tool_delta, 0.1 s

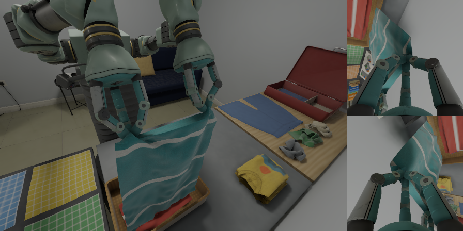R -67 195 198, 30 81 -50, 53 30 79, 0, tips 0 -11 146, 3 3 147, -6 4 146. L 86 187 290, 30 81 -50, 95 -29 11, 0, tips 0 9 145, 5 -3 146, -9 -3 146. Base. Camera 1492, 5 61 79, 100 -8 0

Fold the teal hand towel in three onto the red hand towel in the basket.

R500500500500500500541t500529480i466479463m534480467 L500500500500500500538t500473481i468519467m536519467 B500500500
